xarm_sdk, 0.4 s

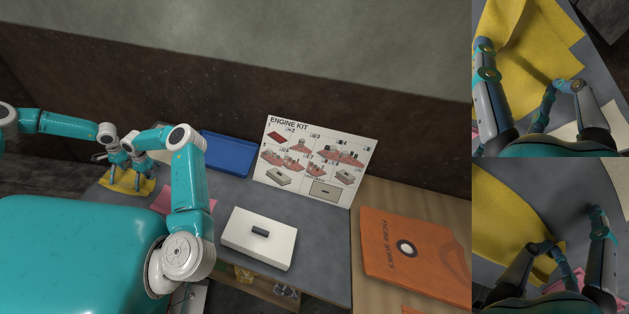R 452 54 15, 0 0 -100, -25 -97 0, 0, tips 0 -3 124, 75 0 122, 0 10 124, -75 0 122. L 485 177 14, 1 1 -100, 17 99 1, 0, tips 0 14 123, 93 0 111, 0 4 123, -94 0 111. Base. Camera -98 -379 782, 69 6 -72, 11 -99 3
right.set_servo_cartesian([452.3, 54.1, 14.9, -179.9, -0.2, -14.7])
right.set_gripper_position(0)
right.move_thumb(0.0, -3.5, 123.8)
right.move_index(75.3, 0.0, 122.1)
right.move_middle(0.0, 9.9, 123.8)
right.move_ring(-75.4, 0.0, 122.0)
left.set_servo_cartesian([485.3, 176.9, 14.1, 179.6, 0.6, 170.2])
left.set_gripper_position(0)
left.move_thumb(0.0, 14.1, 123.2)
left.move_index(92.8, 0.0, 111.1)
left.move_middle(0.0, 4.1, 123.4)
left.move_ring(-94.0, 0.0, 110.6)
base.move(0.0, 0.0, 0.0)

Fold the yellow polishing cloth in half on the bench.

right.set_servo_cartesian([452.6, 54.1, 14.3, -179.9, -0.3, -14.8])
right.move_thumb(0.0, 9.5, 115.8)
right.move_index(76.0, 0.0, 121.6)
right.move_middle(0.0, -9.8, 111.7)
right.move_ring(-75.5, 0.0, 121.6)
left.set_servo_cartesian([486.3, 183.5, 19.4, 179.7, 0.7, 170.2])
left.set_gripper_position(279)
left.move_thumb(0.0, 27.6, 122.6)
left.move_index(95.5, 0.0, 108.8)
left.move_middle(0.0, -27.3, 123.1)
left.move_ring(-95.2, 0.0, 109.2)
base.move(0.2, 0.0, 0.0)
